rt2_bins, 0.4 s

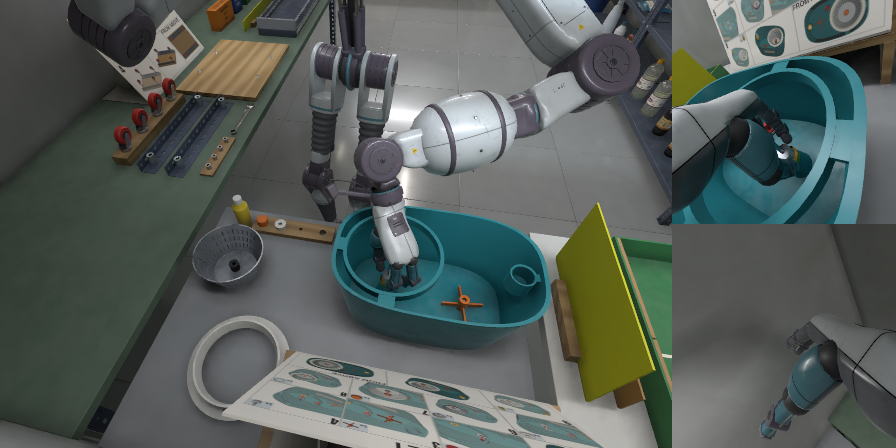R 727 -32 779, 68 60 -43, 70 -71 11, 119, tips 21 -14 152, 30 130 154, 6 130 155. L 568 325 85, 2 -1 -100, -64 -77 0, 26, tips 25 -34 153, 33 -82 155, 2 -78 154. Camera 973 385 749, -57 -26 -78, -38 92 -2

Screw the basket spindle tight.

0 128 128 128 128 128 128 0 128 128 128 128 128 128 128 128 128 128 128 128 128 128 128 248 124 120 127 126 135 127 132 132 127
